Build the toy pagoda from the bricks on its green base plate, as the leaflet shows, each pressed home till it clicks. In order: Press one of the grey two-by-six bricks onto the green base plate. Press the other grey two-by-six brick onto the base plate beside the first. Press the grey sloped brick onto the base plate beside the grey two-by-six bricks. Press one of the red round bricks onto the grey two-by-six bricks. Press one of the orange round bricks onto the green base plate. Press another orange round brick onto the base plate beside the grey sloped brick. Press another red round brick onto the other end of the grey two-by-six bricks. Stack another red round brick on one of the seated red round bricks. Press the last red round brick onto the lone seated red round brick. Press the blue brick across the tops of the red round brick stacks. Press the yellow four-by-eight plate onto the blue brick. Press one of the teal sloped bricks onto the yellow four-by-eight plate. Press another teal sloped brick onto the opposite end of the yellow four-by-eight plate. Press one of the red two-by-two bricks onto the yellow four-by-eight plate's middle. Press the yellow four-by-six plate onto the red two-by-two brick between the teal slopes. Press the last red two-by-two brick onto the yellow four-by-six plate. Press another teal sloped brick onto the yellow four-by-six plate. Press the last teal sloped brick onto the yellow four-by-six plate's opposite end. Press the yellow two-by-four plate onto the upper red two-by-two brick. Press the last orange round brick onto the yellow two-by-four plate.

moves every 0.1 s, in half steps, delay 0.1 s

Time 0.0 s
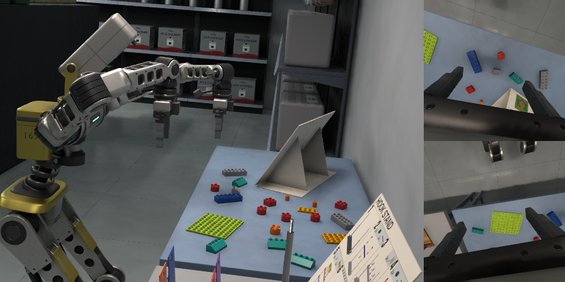C513 R471602666500600500506500600110e429559609 L514612749500600500507500600110e463569799

hold
R500496500 L500496500
R500486500e500486500 L500486500e500486500
R500474500e500472500 L500472500e500472500
R500462500e500462500 L500462500e500462500
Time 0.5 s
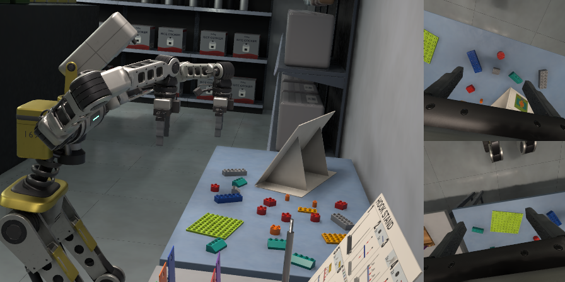C513 R471599666500600500506500600110e429556609 L514609749500600500507500600110e463566799

R500452500e501458502 L500452500e499458498
R500448500e501456502 L500448500e499456498
R500456500e500458500 L500456500e500458500
R500460500e500458500 L500462500e500458500
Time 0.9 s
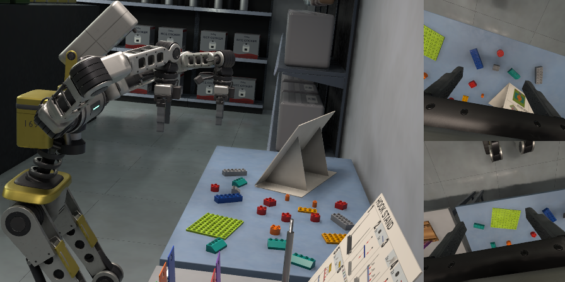C513 R471589666500600500506500600110e428549609 L514599749500600500507500600110e463559799

R500462500e500460500 L500462500e500460500
R500460500e500460500 L500460500e500460500
R500460500e500460500 L500460500e500460500
R500462500e500460500 L500462500e500460500
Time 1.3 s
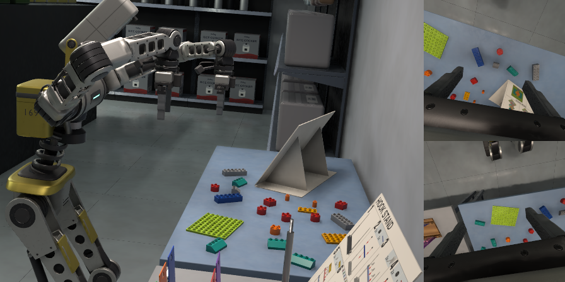C513 R471580666500600500506500600110e428538609 L514589749500600500507500600110e463548798

R500460500e500460500 L500460500e500460500
R500460500e500460500 L500460500e500460500
R500460500e500460500 L500460500e500460500
R500462500e500460500 L500462500e500460500
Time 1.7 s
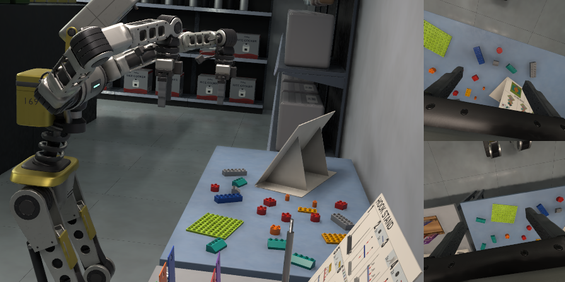C513 R471571666500600500506500600110e428529609 L514581749500600500507500600110e463539798

R500466500e501462498 L500466500e501462502
R500478500e501468498 L500478500e501470504
R500492500 L500492500
hold
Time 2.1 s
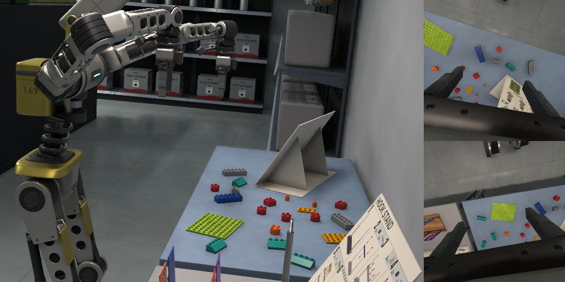C513 R471566666500600500506500600110e429523609 L514576749500600500507500600110e463532799

hold
hold
hold
L504516514500486500460
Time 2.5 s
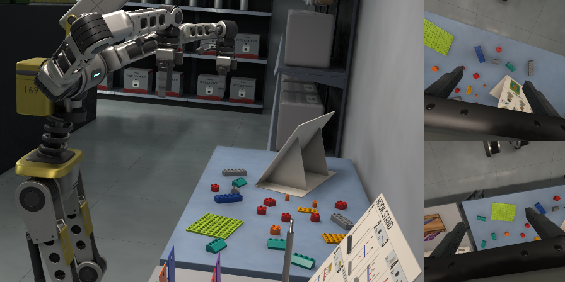C513 R471566666500600500506500600110e429523609 L514576749500600500507500600110e463533799

L508534529501472502460
L511550541499456504460
L513558546499442504500
L514560544499434504500
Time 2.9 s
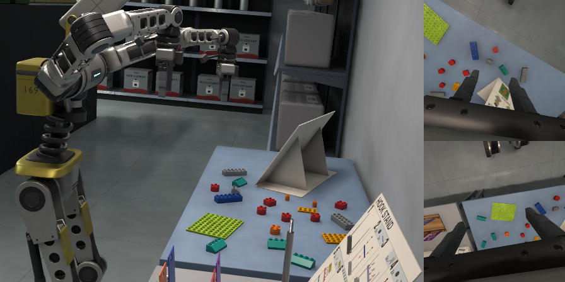C513 R471566666500600500506500600110e429523609 L516586757498600499475500597055e462537804

L513556542497432505500
L513550540497432505500
L510548539497430505500e493514521
L509546535497430503500
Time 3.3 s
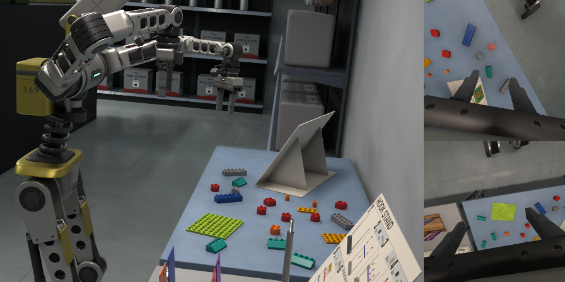C513 R471566666500600500506500600110e429523609 L519597766495600495430500571055e462542809

L511546534497430503500
L511546532496430501500
L513542532496430501500
L511542532494430502500
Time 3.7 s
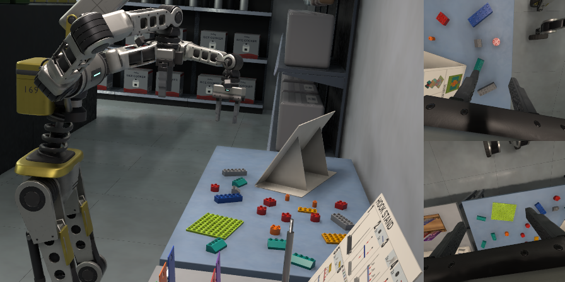C513 R471566666500600500506500600110e429523609 L521606772497600491405500532055e460545812

L513542534494430500500
L513542532496430499500e488510518
L513540532496430499500
L513540532496430499500
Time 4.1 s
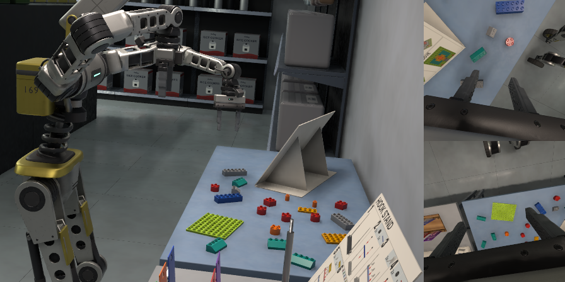C513 R471566666500600500506500600110e428523609 L524617780504599486404500472055e457550818

L513542534495430497500
L514544536495430497500
L514544536497430497500
L514544536497430497500
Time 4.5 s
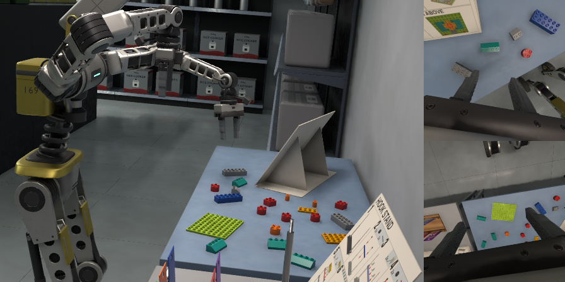C513 R471566666500600500506500600110e428523609 L527626788513598488431500427055e455553821

L512546538497430495500e497504505
L515546541498430494500e502506499
L515548541498430494500e501520502
L514554544499432496500e506532498
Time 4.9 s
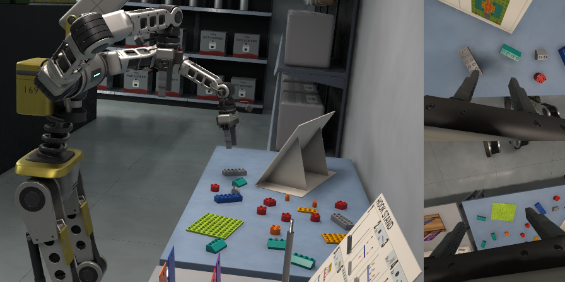C513 R471566666500600500506500600110e429523609 L530637797521598495478500402055e455556821

L515556548501434496500e507532494
L515554548501440496500e511528489
L514550544501448496500e512524484
L511540534501462496500
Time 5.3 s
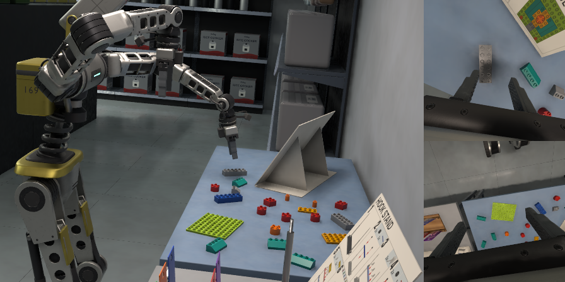C513 R471566666500600500506500600110e429523609 L534649807524597505523500403055e458562819

L506528523501476498500
L504514514
L501504504500496500500
hold
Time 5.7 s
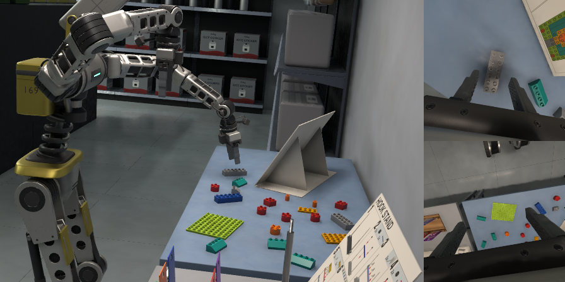C513 R471566666500600500506500600110e429523609 L535653810524597509534500406055e459565818

hold
L502520499500502500500
L504540501
L505546503
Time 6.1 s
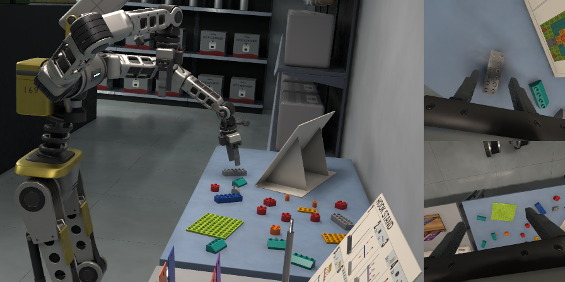C513 R471566666500600500506500600110e428523609 L535657810524597508534500406055e460568816

L505540503
L504532501
L504522499
L501512502
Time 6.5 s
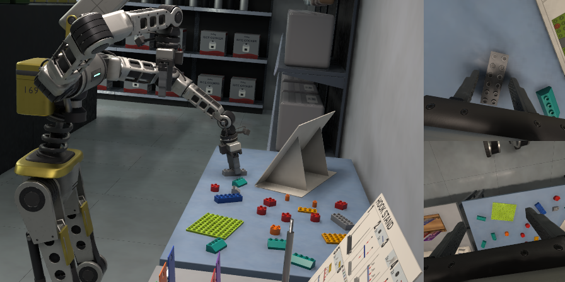C513 R471566666500600500506500600110e428523609 L536664811524597508534500406055e461573813

hold
L500500500
L500500500502500499460
L500500500502500499460
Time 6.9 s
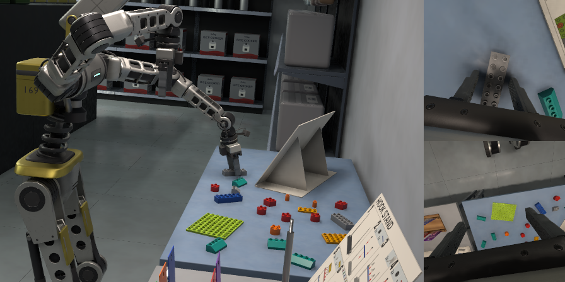C513 R471566666500600500506500600110e429523609 L536665811524597509534500406044e461574813

L500500500500500500460
L500498500500500500490
L500500500500500500490
L500500500500500500490
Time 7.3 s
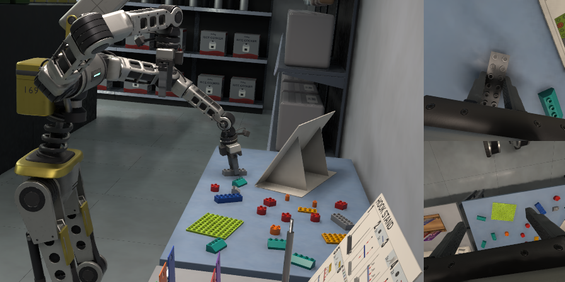C513 R471566666500600500506500600110e429523609 L536665811524597509533500406030e461573813

hold
hold
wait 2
L499474496
L496448486500504500500
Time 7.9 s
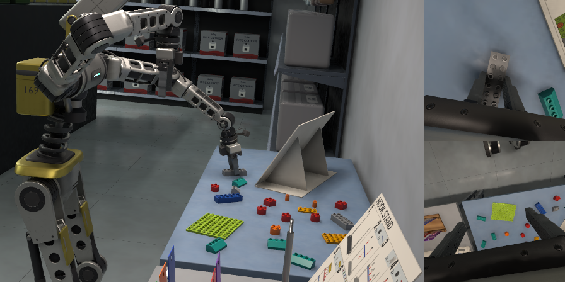C513 R471566666500600500506500600110e429523609 L536664811524597509533500406030e461573813

L486444454499514502500
L474454418497526505500e493466514
L468468397500534506500e497476505
L468480390500540506500
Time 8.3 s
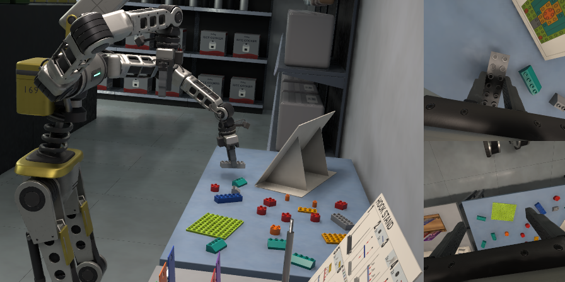C513 R471566666500600500506500600110e429523609 L531652795523597504517500401030e460564817

L466490391498546509500
L467490393498550509500
L467492395500552508500
L468492399503552510500
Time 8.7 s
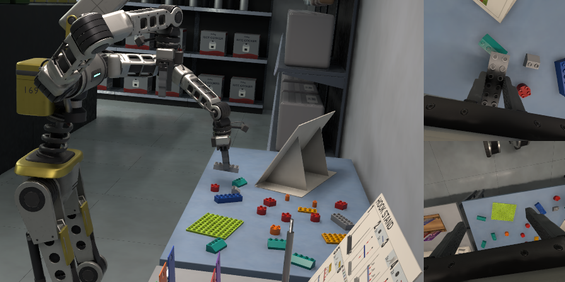C513 R471566666500600500506500600110e429523609 L524650771518598497480500402030e463563812

L467494401503552510500
L467494401502552508500e527496453
L467492401504552507500e525492446
L467490401504552507500e526498441
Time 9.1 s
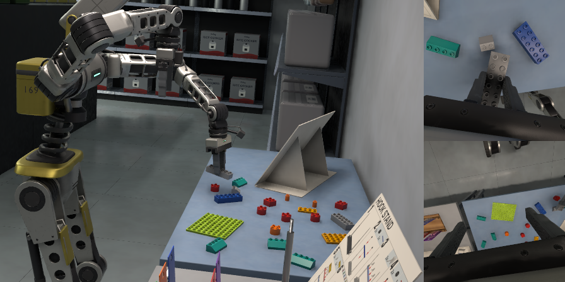C513 R471566666500600500506500600110e429523609 L518649752510599494447500415030e467562805

L467492401504552507500e524502435
L469492401506552507500
L468492397505548505500
L468492397505544505500
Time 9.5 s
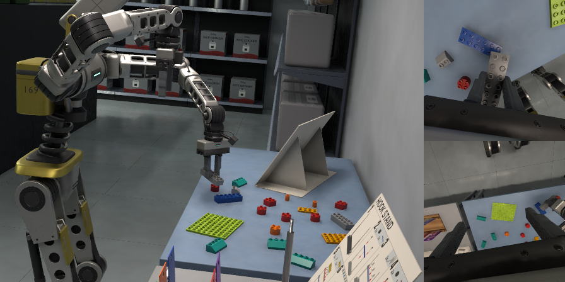C513 R471566666500600500506500600110e429523609 L509647727502600496416500446030e473562786

L468490397505540503500
L469490403504536501500
L475492424504524501500
L484496448502514501500
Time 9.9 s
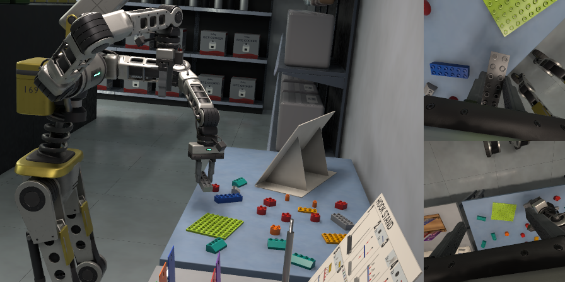C513 R471566666500600500506500600110e429523609 L503645707500600500405500469030e474563768

L493498475
L498500492
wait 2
B501500499
B507500493
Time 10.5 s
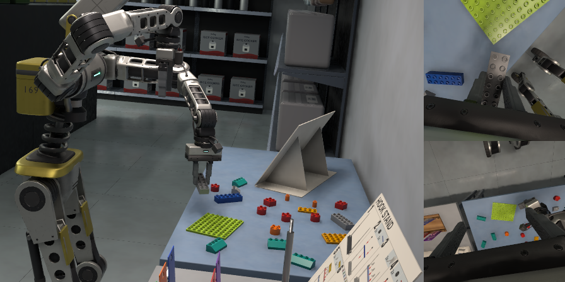C513 R471566666500600500506500600110e429523609 L502644704500600500404500472030e474564765

B519500482
B533499469
B545498458
R503502497 L501502498500502500500 B554498450
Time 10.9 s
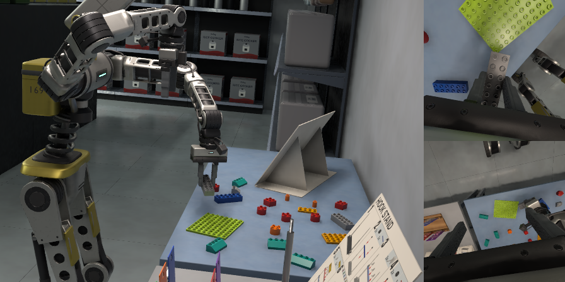C513 R477566659500600500513500599110e432523604 L511644695500600500402500478030e491564756

B559497445
B561497442
L501500498 B560497443
B555497447
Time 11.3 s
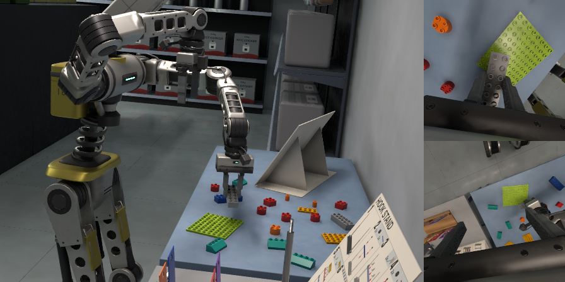C513 R490566643500600500527500596110e436523596 L528644673500600500400500494030e515564739

B548497455
B537498465
L499498502 B524500477
B511500489
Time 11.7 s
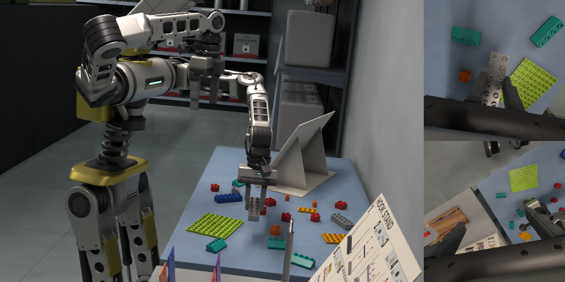C513 R501566624500600500541500591110e440523586 L543645648500600500400500509030e540564715

R497498505 B503500503
L499498502 B502500519
B505500533
R504500501 L505502503 B509500546
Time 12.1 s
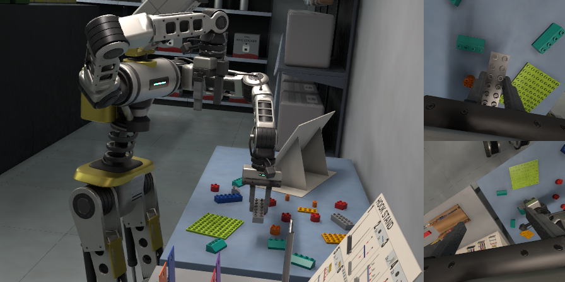C513 R504566625500600500539500592110e448523585 L546644650500600500400500506030e541564720

R504500501 B512501557
L501500502500498500500 B514501565
B515501570
B515501572
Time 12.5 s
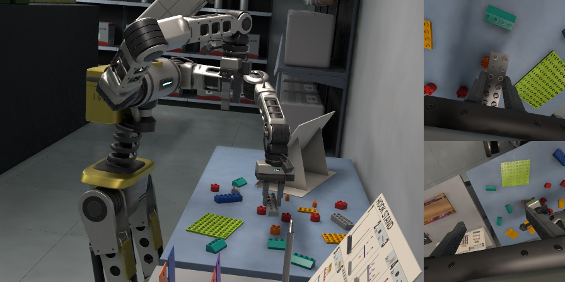C513 R520566635500600500524500597110e468523586 L557644666500600500400500490030e542564732

B514501570
B513501566
R498500501 B511501559
B509500549
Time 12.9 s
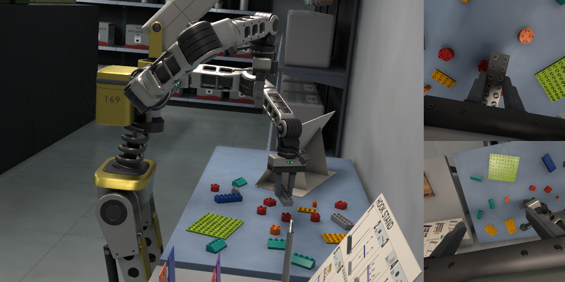C513 R540566654500600500501500600110e504523596 L569644693500600500406500467030e538564756

B507500536
B505500522
R499500498 L499500498
R499500496 L499500496
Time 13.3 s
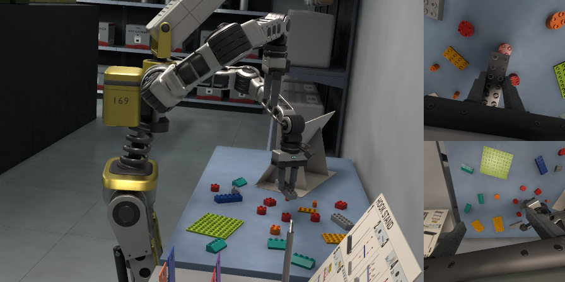C513 R547566663500600500491500600110e514523600 L572644705500600500409500458030e536564762

hold
hold
R501500502
hold
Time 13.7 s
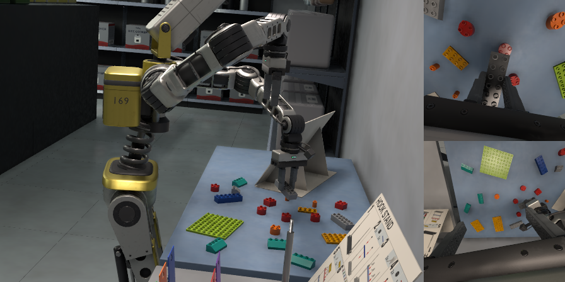C513 R547566662500600500491500600110e513523599 L572644704500600500409500458030e536564761

hold
L495500497
L478504487498506499500
L456508475496512499500
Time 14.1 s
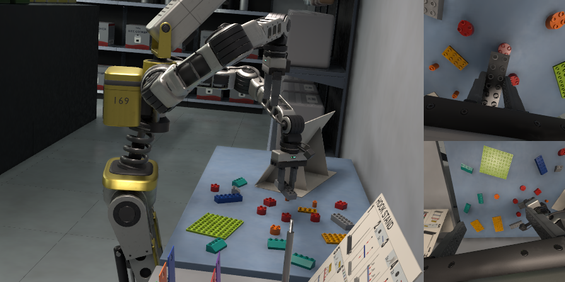C513 R547566662500600500491500600110e513523599 L571644703501600500409500459030e536564761

L429512461493522498500
L412516449491534496500
L404518443489540497500
L404518443487542499500
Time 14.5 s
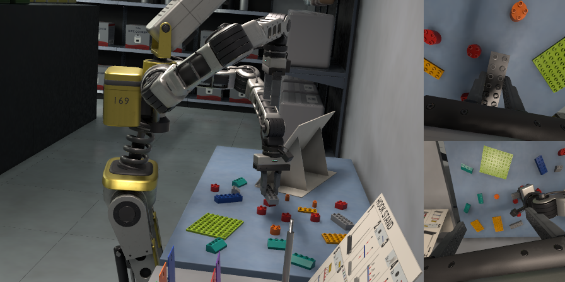C513 R547566662500600500491500600110e513523599 L552648692502600492402501482030e536564761

L404516445485544500500
L404516445485546500500
L405516447486544502500
L407516447486542504500
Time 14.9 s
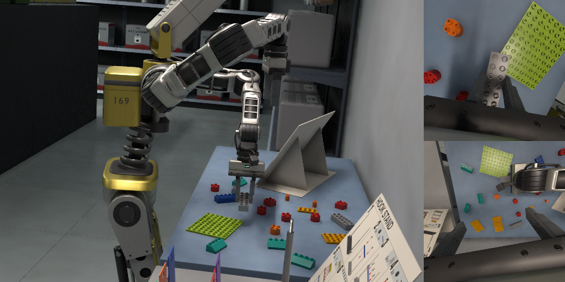C513 R547566662500600500491500600110e513523599 L531652680498598482401501516030e536568756

L414516451488534503500e497516459
L423518459492526502500e495518460
L440524469495518503500e494524469
L458530476497512503500
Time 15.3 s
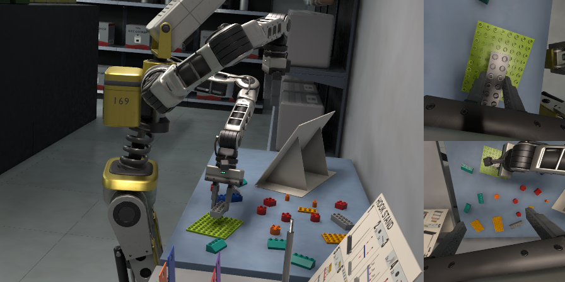C513 R547566662500600500491500600110e513523599 L514656671491597477407500536030e535573748

L480530487498506501500
L493524496
L498514501
L501504502500500500500
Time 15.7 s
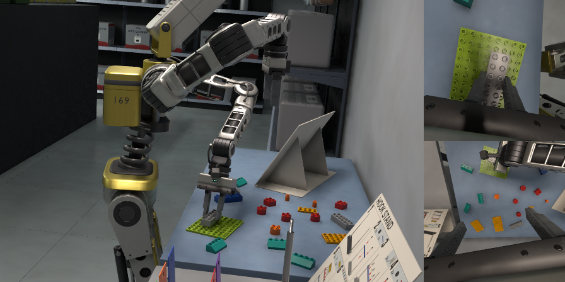C513 R547566662500600500491500600110e513523599 L511661669490597476408500539030e534576745

hold
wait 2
L502502499
hold
L498506501
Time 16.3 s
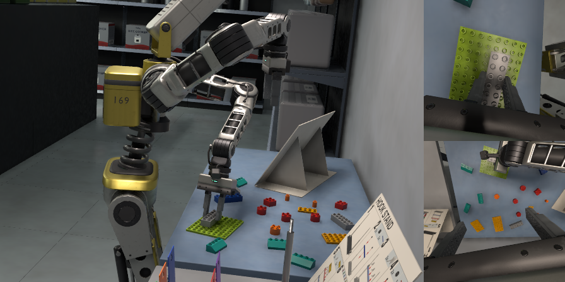C513 R547566662500600500491500600110e513523599 L511661670490597476408500539030e534576745

L498508501
L500514500
L500518500
L501526502502500499500
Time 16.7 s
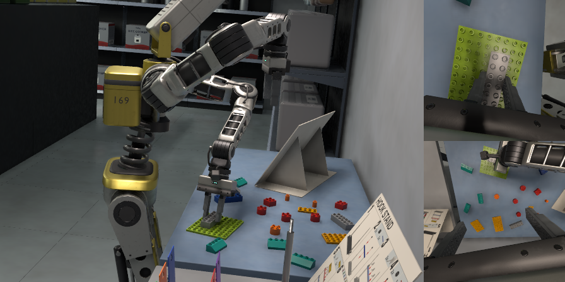C513 R547566662500600500491500600110e513522599 L511662670490597476408500539030e533577745

L501532504
L501536504504500501500
L500538506
L500534506
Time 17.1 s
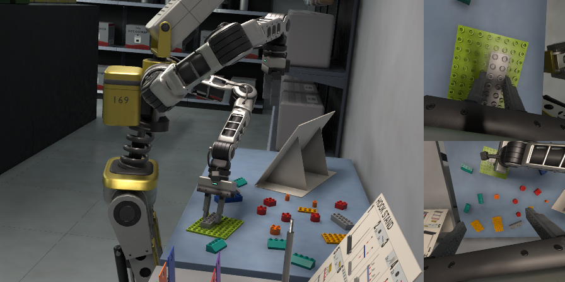C513 R546566662500600500491500600110e513523599 L511663670490596476408500539030e533578745

hold
hold
L501518502502500499500
L502504499500500500512
L501502498
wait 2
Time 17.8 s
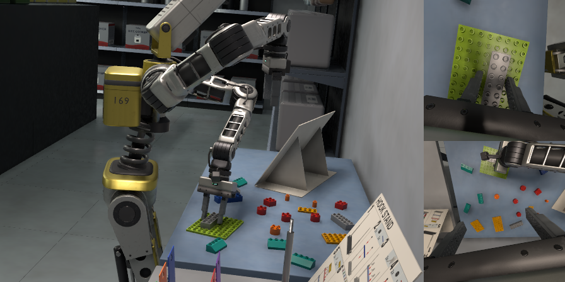C513 R547566662500600500491500600110e513523599 L511663669490596476408500539042e533578745

L500498500
hold
hold
hold
R512520505501510502500 L501472502
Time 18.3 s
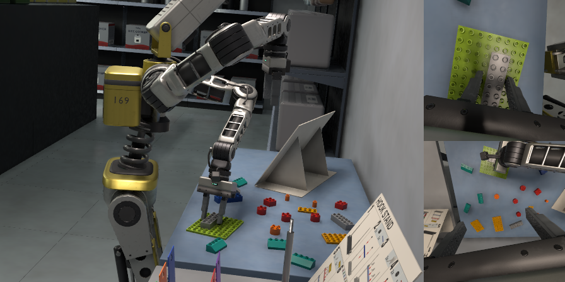C513 R547566662500600500491500600110e513523599 L511663669490596476408500539042e533578745

R528540511500522506500 L503444512500496500513
R541558520501538510500 L513440540502480499500
R548568524501550512500 L521450571506464498500
R548570524504556514500 L527468590508452498500
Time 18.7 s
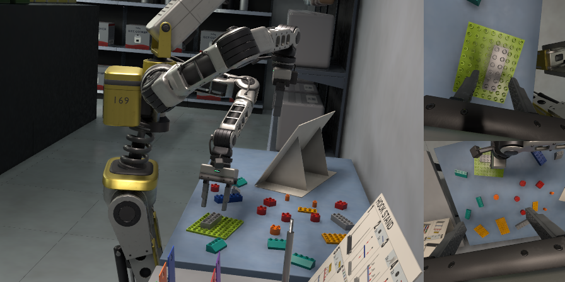C513 R555577666493600501518500598110e520525604 L514651678494597476403500525055e536569755

R546568523506560513500e532518527 L528486594508442500500e499474579
R544564523506562513500e527518524 L528500594508438500500e494484576
R542560524508562512500e526524520 L527504590508436500500
R542558524511562511500e524528512 L524506589509436504500
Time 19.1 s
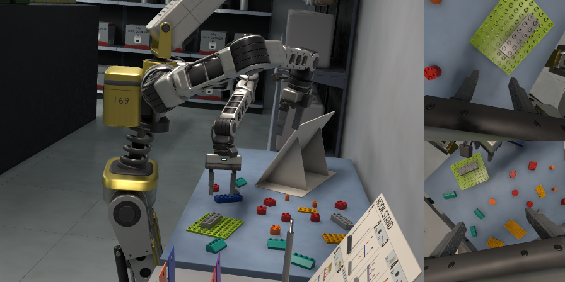C513 R564592671485598511561501580110e527530610 L520650698504598482402500480055e534566772

R542556524513564511500 L524506587509436504500
R541554522513564509500 L523506585509434504500
R541552522514564507500 L521506585510434506500
R544552523516564506500 L521506585508434506500
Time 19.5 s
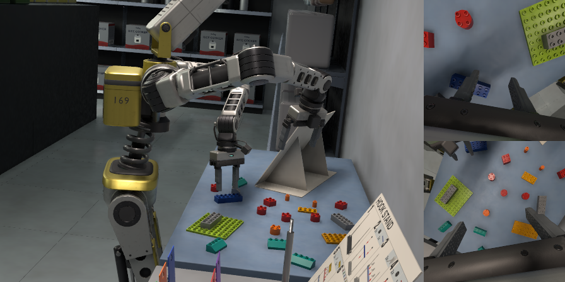C513 R574604676487595527591500542110e531537610 L525651717508599491424500435055e529566787

R544552523516564504500e508522500 L521506585506436507500e466494567
R545552521515564502500e506518500 L522504589505438509500
R545552521516564500500e506518500 L523504593505438509500
R547552520516564498500e507518502 L524506595504442507500
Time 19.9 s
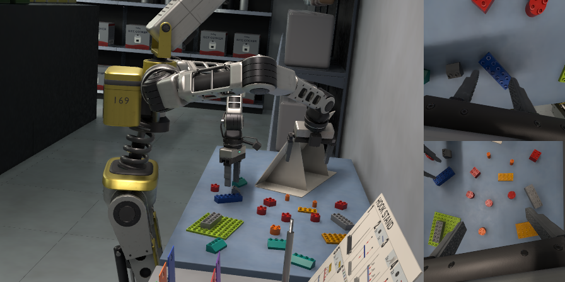C513 R584615681502591542600500494110e533542611 L530652737504600498463499407055e520565803

R546552518515564496500e509524504 L523506593503450505500
R548554518515564494500e510526508 L518504576501464504500
R550554516514562492500e515524519 L512502551501478504500
R543546515512552492500e516512527 L507502527
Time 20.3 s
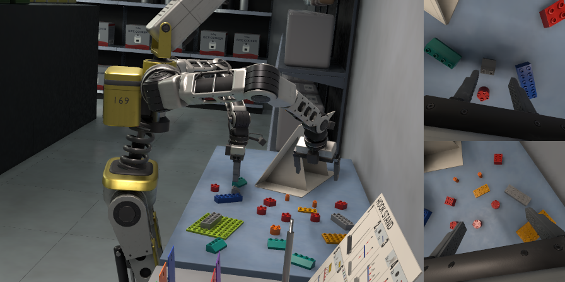C513 R594627685527585544586500448110e536547613 L534653754501600499491499400055e510564813

R537540513509544494500e518494543
R534536510507540494500e520484557 L500500500500500500500
R534534510506536492500e519496555
R531536508507534494500e515522533
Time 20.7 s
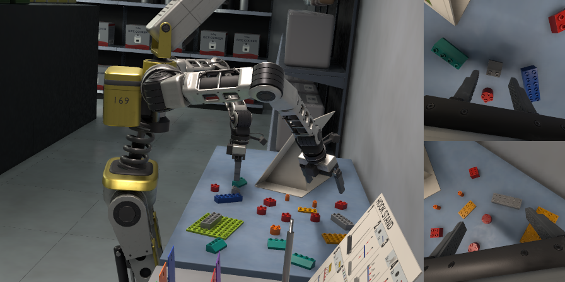C513 R602636688544581538566499425110e540547624 L534653755500600500492500400055e509564814

R532538510507534494500e513558511
R536538509506534492500e510582499
R544546509506538490500
R546550510504540491500
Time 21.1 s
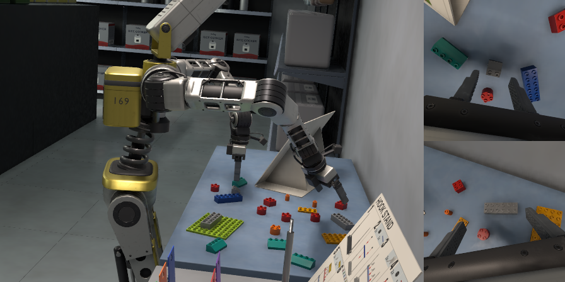C513 R610645690557577529545500411110e542562626 L534653755500600500492500400055e509564814

R536542511502530493500
R524528506501518496500
R513514503
R504504501499502498500
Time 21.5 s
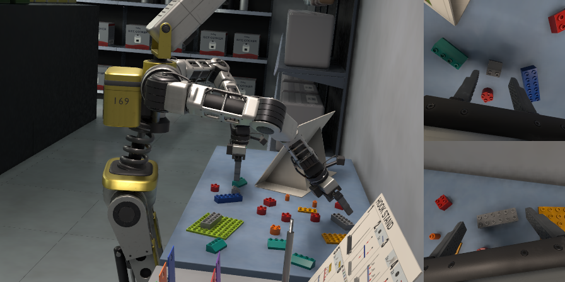C513 R615652691563575520530500405110e543571633 L534653755500600500492500400055e509564814

R500500500
hold
R500504500
R507522502
